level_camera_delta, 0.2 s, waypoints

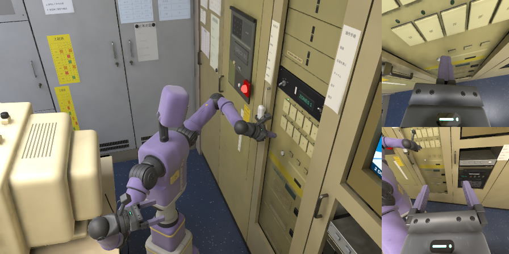R -126 754 688, 90 7 43, 43 -2 -90, 68. L 367 832 1207, 90 39 19, 6 33 -94, 0. Camera 2078, -1 54 84, 100 2 0

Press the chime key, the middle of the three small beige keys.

R500500500500500500500 L514543474484499508501
